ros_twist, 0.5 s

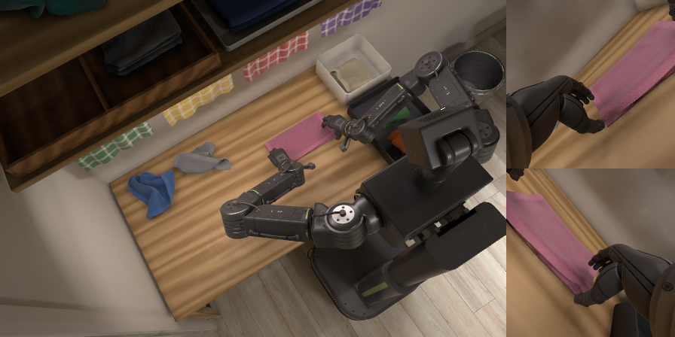R 462 -59 847, 15 2 -99, 97 19 15, 57, tips 12 5 105, 17 75 105, 3 75 105, -10 75 102, -23 77 91. L 461 171 855, 16 -1 -99, -98 9 -16, 41, tips 13 -13 105, 18 -67 105, 3 -67 105, -10 -68 102, -23 -69 92. Base. Camera -59 452 2288, 36 -11 -93, -52 -85 -10

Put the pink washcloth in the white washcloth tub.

right_twist: {linear: {x: 0.022, y: 0.036, z: 0.066}, angular: {x: -0.07, y: 0.10, z: 0.56}}
right_gripper: {position: 0.058}
right_thumb: {thumb_x: 0.000, thumb_y: 0.000, thumb_z: 0.000}
right_index: {index_x: 0.000, index_y: 0.000, index_z: 0.000}
right_middle: {middle_x: 0.000, middle_y: 0.000, middle_z: 0.000}
right_ring: {ring_x: 0.000, ring_y: 0.000, ring_z: 0.000}
right_little: {little_x: 0.000, little_y: 0.000, little_z: 0.000}
left_twist: {linear: {x: -0.022, y: 0.116, z: 0.056}, angular: {x: -0.01, y: 0.06, z: -0.06}}
left_gripper: {position: 0.042}
left_thumb: {thumb_x: 0.000, thumb_y: 0.000, thumb_z: 0.000}
left_index: {index_x: 0.000, index_y: 0.000, index_z: 0.000}
left_middle: {middle_x: 0.000, middle_y: 0.000, middle_z: 0.000}
left_ring: {ring_x: 0.000, ring_y: 0.000, ring_z: 0.000}
left_little: {little_x: 0.000, little_y: 0.000, little_z: 0.000}
cmd_vel: {linear: {x: 0.000, y: 0.000}, angular: {z: 0.000}}
